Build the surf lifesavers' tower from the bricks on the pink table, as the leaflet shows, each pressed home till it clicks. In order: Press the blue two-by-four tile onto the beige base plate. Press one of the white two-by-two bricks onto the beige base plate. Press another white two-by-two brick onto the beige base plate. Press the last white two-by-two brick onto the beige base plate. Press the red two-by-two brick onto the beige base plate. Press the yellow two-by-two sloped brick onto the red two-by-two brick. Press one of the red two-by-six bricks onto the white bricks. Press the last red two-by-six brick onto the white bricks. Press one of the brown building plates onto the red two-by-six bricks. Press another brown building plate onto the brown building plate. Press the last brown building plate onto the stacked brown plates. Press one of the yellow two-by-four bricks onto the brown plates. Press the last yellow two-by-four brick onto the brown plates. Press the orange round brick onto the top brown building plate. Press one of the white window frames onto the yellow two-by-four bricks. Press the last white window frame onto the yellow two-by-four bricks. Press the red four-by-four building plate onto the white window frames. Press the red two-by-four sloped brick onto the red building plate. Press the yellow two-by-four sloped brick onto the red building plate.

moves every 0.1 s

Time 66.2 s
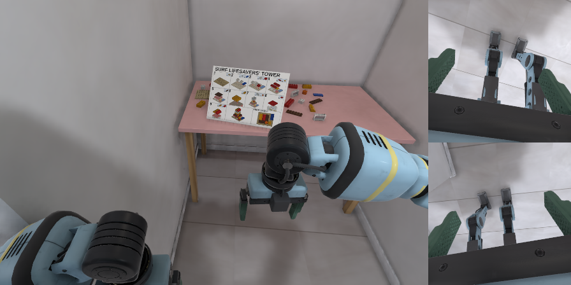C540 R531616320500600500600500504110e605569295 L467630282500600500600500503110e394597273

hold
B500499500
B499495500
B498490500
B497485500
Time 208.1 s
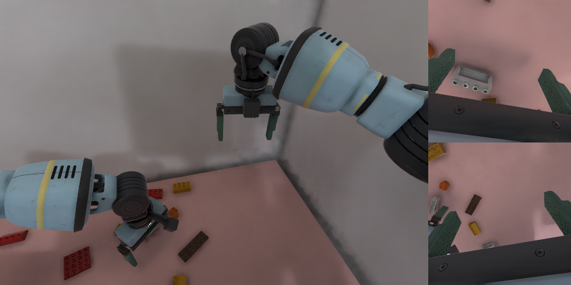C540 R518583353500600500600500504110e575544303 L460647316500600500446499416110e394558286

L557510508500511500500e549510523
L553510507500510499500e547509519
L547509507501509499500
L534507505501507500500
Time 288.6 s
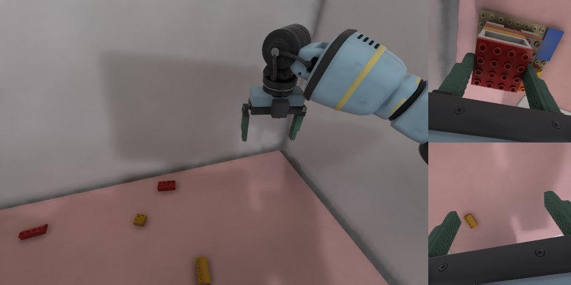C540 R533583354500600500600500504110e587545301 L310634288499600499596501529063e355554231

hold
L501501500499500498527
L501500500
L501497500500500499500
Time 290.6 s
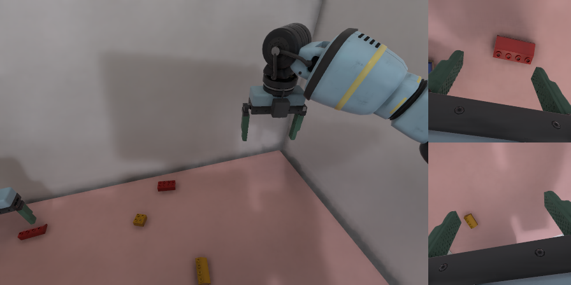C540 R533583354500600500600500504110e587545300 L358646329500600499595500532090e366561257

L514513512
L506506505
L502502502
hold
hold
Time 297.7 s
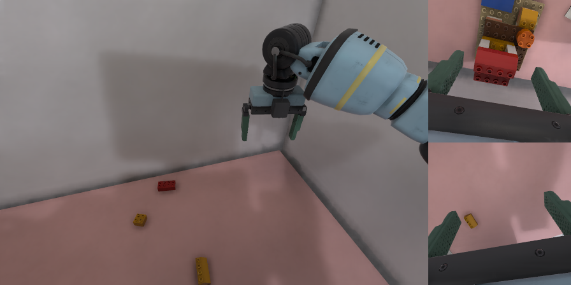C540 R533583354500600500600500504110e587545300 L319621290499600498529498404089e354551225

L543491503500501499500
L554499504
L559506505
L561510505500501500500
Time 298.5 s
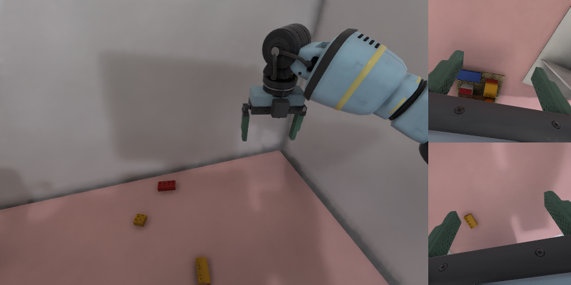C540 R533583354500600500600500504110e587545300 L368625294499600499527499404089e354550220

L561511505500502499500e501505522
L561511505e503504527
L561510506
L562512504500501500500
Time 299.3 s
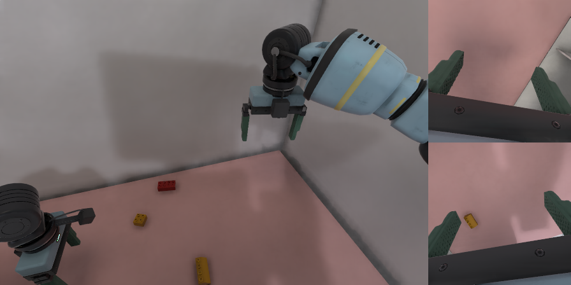C540 R533583354500600500600500504110e587545300 L417634298500600499524499403089e361558249

L562511505e529514549
L561511504500501499500e534514547
L561511505500501499500e537516544
L561511504500501500500e542518542
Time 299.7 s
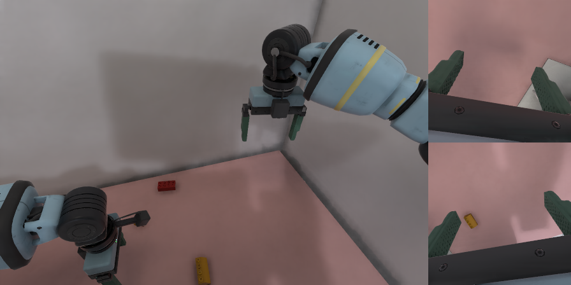C540 R533583354500600500600500504110e587545300 L444639300500600499522499403089e375565269

L561510505500501500500e546517539
L561510505e548516534
L562511504501501499500e552517530
L561511504e553516525
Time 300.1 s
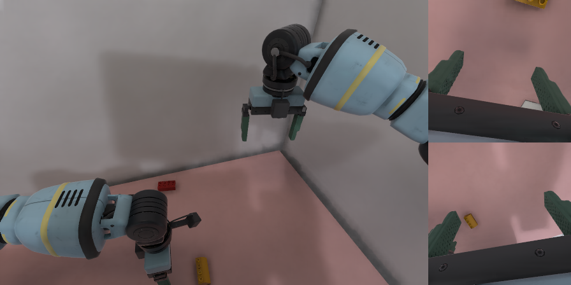C540 R533583354500600500600500504110e587545300 L470644302500600499521500402089e396573285

L555512504500501500500e551514520
L548511504500501500500
L535510502
L522506502501501499500
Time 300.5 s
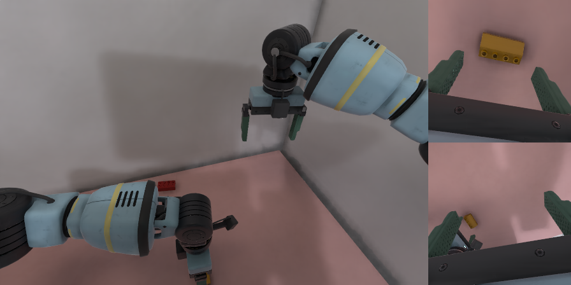C540 R533583354500600500600500504110e587545300 L491648303499600499520500402089e416578291

L510504501
hold
hold
hold
L500505499499500500500
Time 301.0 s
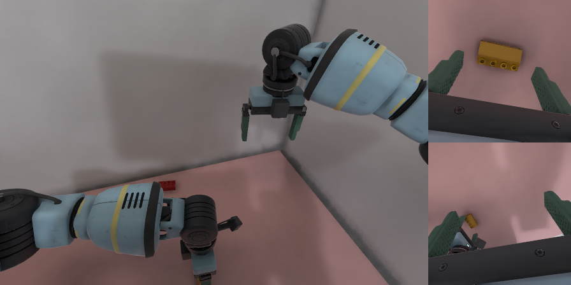C540 R533583354500600500600500504110e587545300 L493649303500600500519500402089e418579291

L499510499498501500500
L499516499
L500518500
L500516500
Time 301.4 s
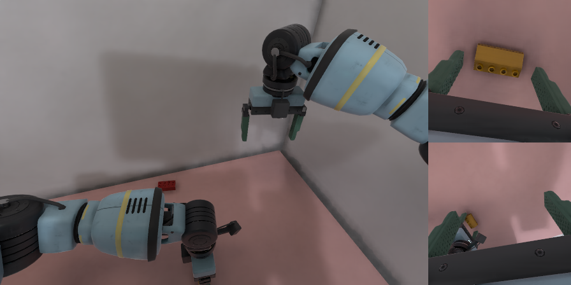C540 R533583354500600500600500504110e587545300 L493654303500600498518498402089e419582290

L500511500
hold
hold
hold
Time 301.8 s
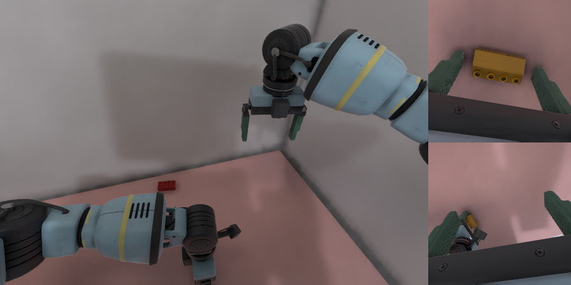C540 R533583354500600500600500504110e587545300 L493658303500600498518498402089e419583290

L499500500500500500460
L500500500500500500460
L500500500500500500460
L500500500500500500460
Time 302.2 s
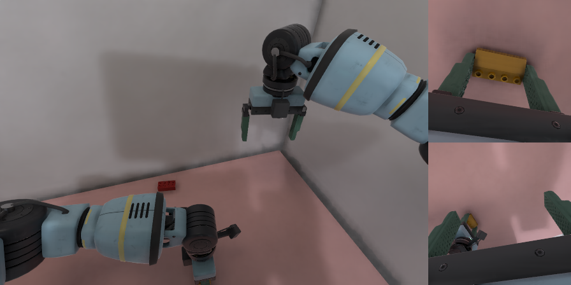C540 R533583354500600500600500504110e587545300 L493658303500600498518498402063e419583290

L500500500500500500490
L500500500500500500490
L500499500500500500490
L500495500
L495490500500497500500
L487486499500493500500
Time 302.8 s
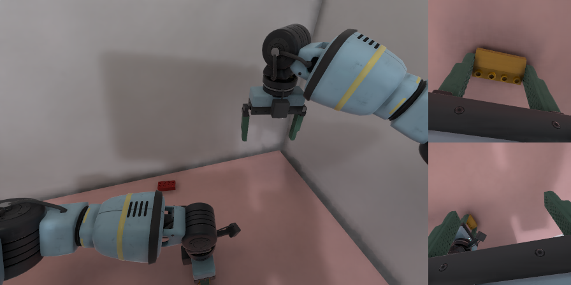C540 R533583354500600500600500504110e587545300 L493657303500600498519498402062e418582290

L474484498500488500500e473490496
L460484497500481500500e461489491
L449486496499475500500e451490483
L442487495499471501500e447490476
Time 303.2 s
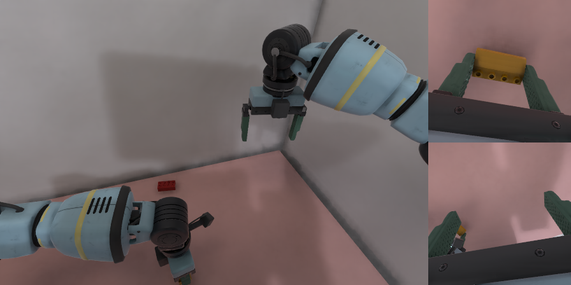C540 R533583354500600500600500504110e587545300 L480650302501600499540499408062e402578286

L438488495500469501500e446489471
L438488494500469501500e448488466
L438488494499469501500e452486463
L438487495499469500500e455483459
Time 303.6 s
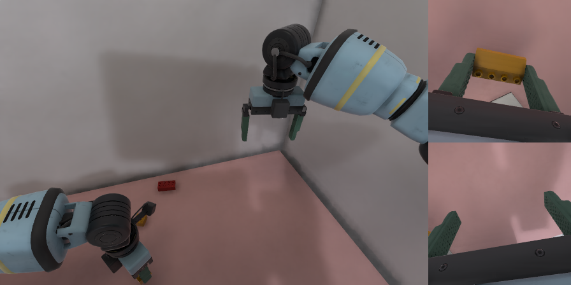C540 R533583354500600500600500504110e587545300 L453644300500600499577499436062e380573271

L439489495499470500500e460483458
L439488495500470501500e464481456
L439488495500470501500e469480455
L438488495500469501500
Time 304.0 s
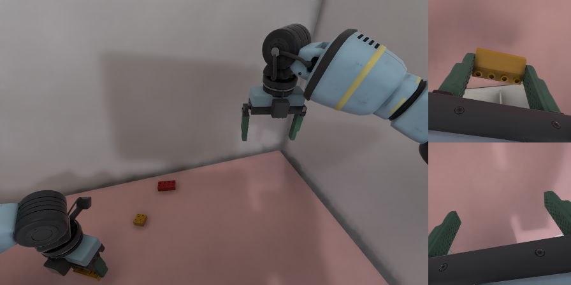C540 R533583354500600500600500504110e587545300 L424639297501600498598499482062e364565252

L438488495500469501500
L438488495500469501500
L438488495500470500500
L439488495500470500500
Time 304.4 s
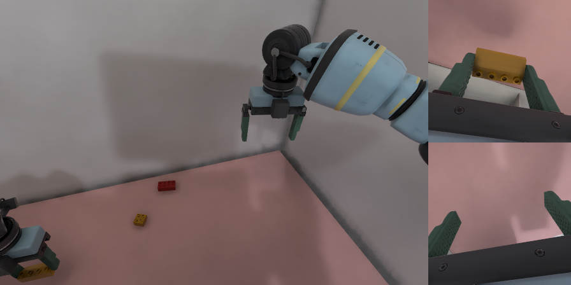C540 R533583354500600500600500504110e587545300 L400634295500600498598500522062e356557234

L439487495500470501500
L439488494499470501500
L438487495500469501500
L438488495500469501500
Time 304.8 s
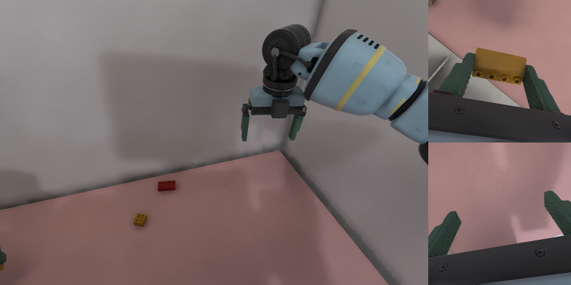C540 R533583354500600500600500504110e587545300 L371628293500600498574501567062e354551222

L438487495500469501500
L438488495500470500500
L439488495500470501500
L439489495500469501500
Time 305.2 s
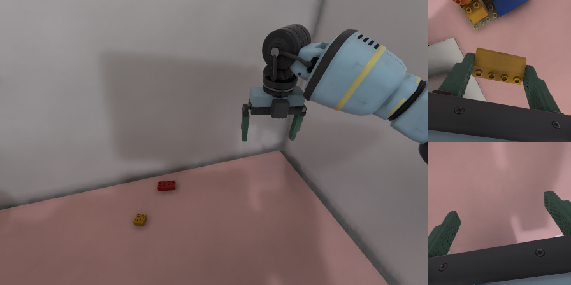C540 R533583354500600500600500504110e587545300 L347624291501600498542501591062e354549218

L438491495500469501500
L438494495500470501500
L442497495500472501500
L449502495500475501500
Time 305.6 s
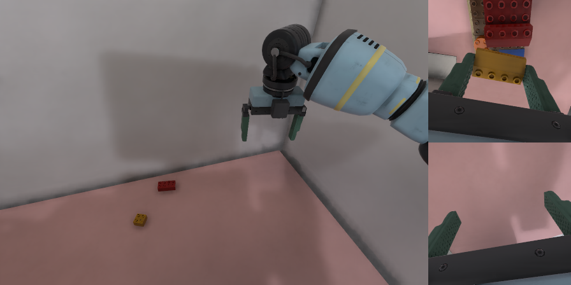C540 R533583354500600500600500504110e587545300 L318620289501600498492502600062e354551223

L462505497500481501500
L476506499500488501500e503504517
L488504500500494501500
hold
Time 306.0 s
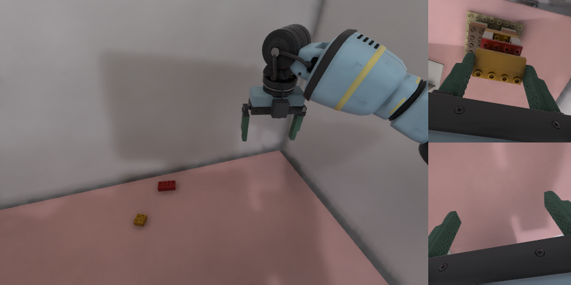C540 R533583354500600500600500504110e587545300 L307622288501600499472501596062e355553230

hold
hold
hold
L499503500
L498506500501500500500
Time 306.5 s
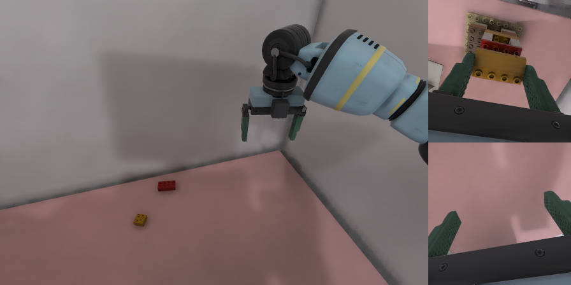C540 R533583354500600500600500504110e587545300 L306622288500600499472501596062e355554231

L499511500
L500514500
L500512500
L500508500
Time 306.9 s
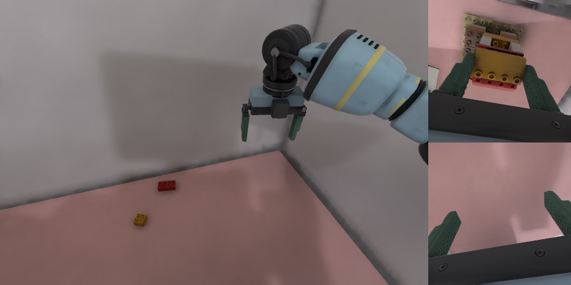C540 R533583354500600500600500504110e587545300 L306627288500600499472501596062e356555231

L502505500
L503504500
L502502501
L500501502500500500500
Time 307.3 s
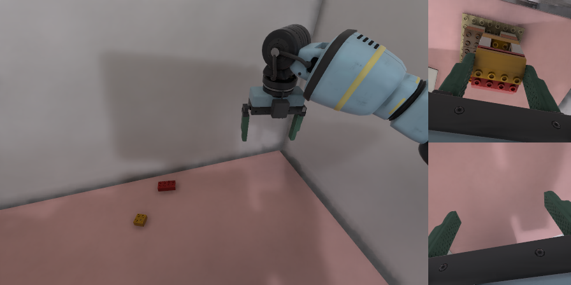C540 R533583354500600500600500504110e587545301 L306629288500600500471500596062e355555231

L500501501
L501503499
L501510498
L501516498
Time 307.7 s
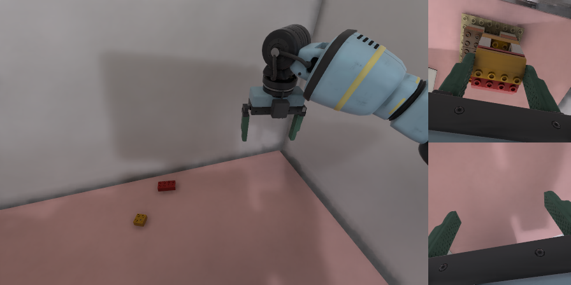C540 R533583354500600500600500504110e587545301 L306629288500600500471499596062e355555231

L501517499
L501514499
L501509499
L501505498
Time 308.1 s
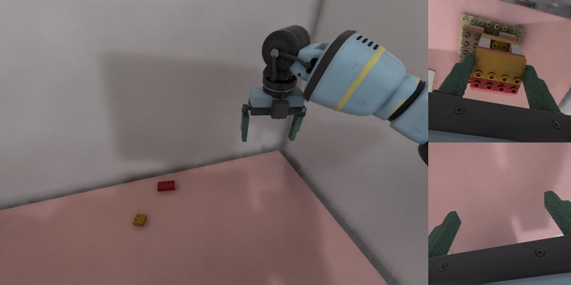C540 R533584354500600500600500504110e586545301 L306630288499600501471499596062e355556231

L501504498
hold
hold
hold
L501503499498500499510
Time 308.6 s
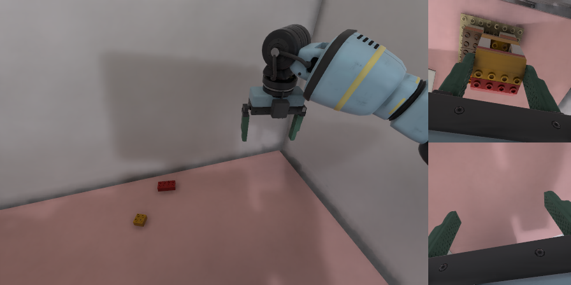C540 R533583354500600500600500504110e587545301 L306630288499600501471499596062e355555230

L501500499
L501493499
L501485500
L501487500
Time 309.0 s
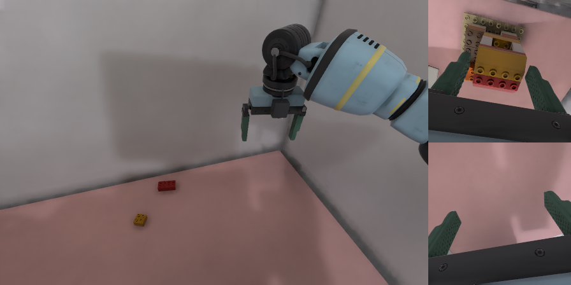C540 R533583354500600500600500504110e587545300 L307628287500600500471500596072e355554230

L502493501
hold
hold
hold
hold
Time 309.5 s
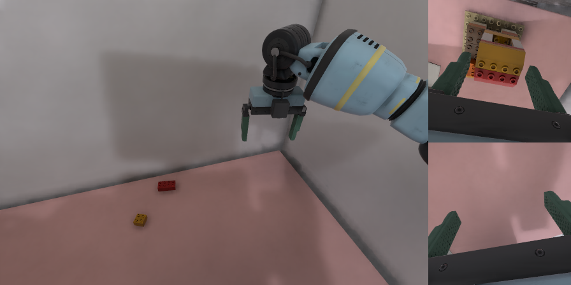C540 R533583354500600500600500504110e587545300 L307625288500600499471501596072e355554230

L500500501501500500460
L500499501501500500460
L500499500500500500460
L500500500500500500461
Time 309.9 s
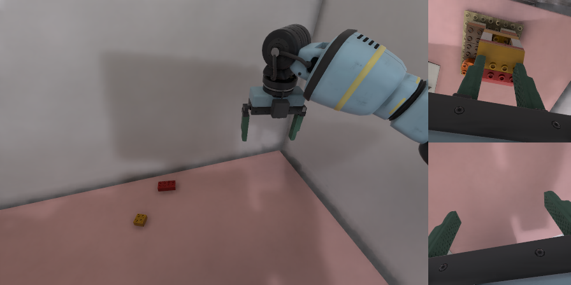C540 R533583354500600500600500504110e587545301 L307625288500600500471500596030e355554229

L500503500
L500506500
L500514500
L500521500
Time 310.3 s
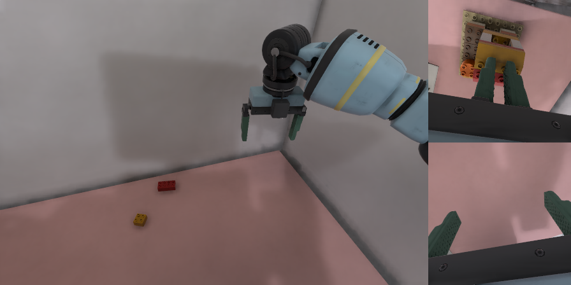C540 R533583354500600500600500504110e586545301 L306626288500600501471499596012e354555230

L500523500
L500521501
L500510501
L501499500
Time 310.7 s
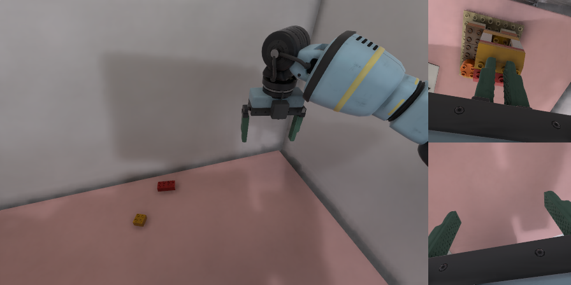C540 R533584354500600500600500504110e586545301 L307626288500600500471500596012e355555230

L501496500
hold
hold
hold
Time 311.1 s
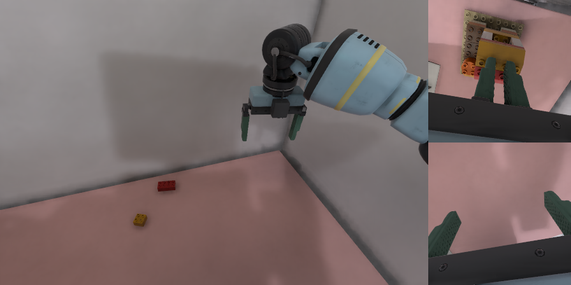C540 R533583354500600500600500504110e587545301 L307625288500600500471500596012e355554229

L499497500500500500540
L501492501500500500540
L509486504500500500540
L519482507500500500540
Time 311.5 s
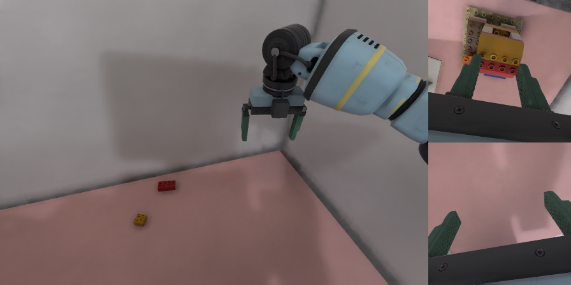C540 R533583354500600500600500504110e587545300 L310621289500600500471500596054e355553228

L533479512500500500540
L545479517500500500529
L553479521
L557480522
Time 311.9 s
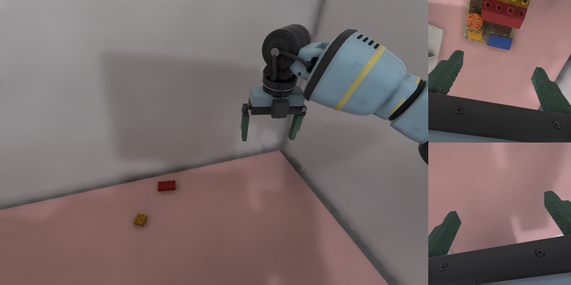C540 R533583354500600500600500504110e587545301 L326613295499600501471499596090e354550223

L555482522
L548484519
L535488514
L523493509
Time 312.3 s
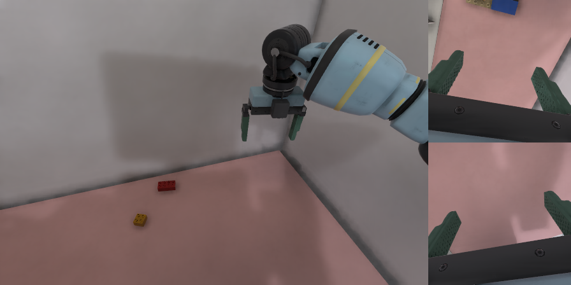C540 R533583354500600500600500504110e587545300 L347605304499600501471499596090e354550226

L511497504
hold
hold
L500501500
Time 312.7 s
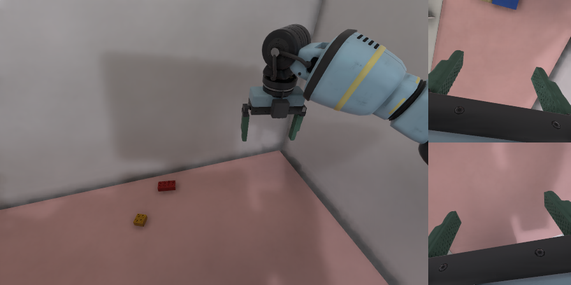C540 R533583354500600500600500504110e587545301 L349605304500600501471499596090e355550227

hold
hold
hold
hold
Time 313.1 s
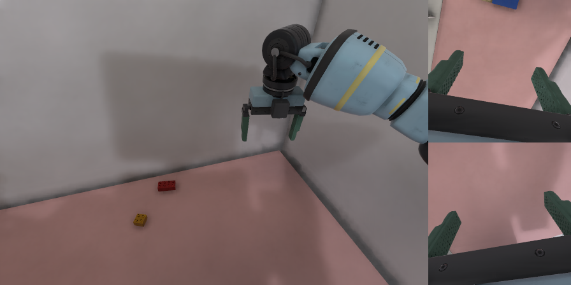C540 R533583354500600500600500504110e587545300 L349605304500600501471499596090e354550227

hold
